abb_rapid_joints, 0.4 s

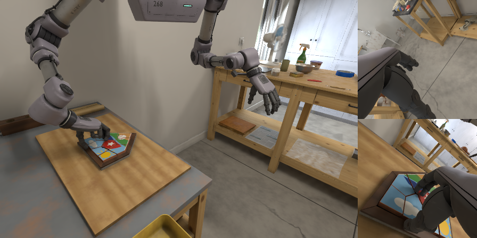R joints -35 46 106 85 -76 -111, 138 -362 50, -3 11 -99, -29 95 11, 62, tips 14 9 124, 24 85 125, 5 85 125, -12 42 57, -28 40 52. L joints -30 4 130 -9 -64 2, 306 321 161, -2 19 -98, -100 -2 1, 96, tips 15 12 123, 26 -105 124, 5 -106 125, -16 -106 122, -40 -102 103. Torso joints 710. Base. Camera 846 -338 485, -80 39 -46, 42 91 3
T_ROB_R: MoveAbsJ [-35.4,45.8,105.6,84.9,-75.9,-110.6], vmax, fine, tool0;
T_ROB_R: g_MoveTo 61.6;
T_ROB_R: Set_thumb [14.4,8.6,124.5];
T_ROB_R: Set_index [24.0,85.1,125.5];
T_ROB_R: Set_middle [5.0,85.2,125.1];
T_ROB_R: Set_ring [-11.7,42.1,56.9];
T_ROB_R: Set_little [-27.6,39.8,51.7];
T_ROB_L: MoveAbsJ [-30.0,4.0,130.0,-8.9,-64.2,2.0], vmax, fine, tool0;
T_ROB_L: g_MoveTo 96.0;
T_ROB_L: Set_thumb [15.0,12.0,123.1];
T_ROB_L: Set_index [25.9,-105.4,124.4];
T_ROB_L: Set_middle [5.0,-106.2,125.3];
T_ROB_L: Set_ring [-16.1,-106.3,121.7];
T_ROB_L: Set_little [-39.7,-102.0,103.2];
Set_torso [709.5];
Set_base [0.0,0.0,0.0];

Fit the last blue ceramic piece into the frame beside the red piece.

T_ROB_R: MoveAbsJ [-38.1,51.5,110.3,88.7,-72.4,-107.3], vmax, fine, tool0;
T_ROB_R: g_MoveTo 62.1;
T_ROB_R: Set_thumb [14.5,8.3,124.5];
T_ROB_R: Set_index [23.7,85.7,125.5];
T_ROB_R: Set_middle [5.0,85.0,125.1];
T_ROB_R: Set_ring [-11.5,40.4,65.8];
T_ROB_R: Set_little [-27.4,38.0,58.9];
Set_base [0.1,0.0,0.0];
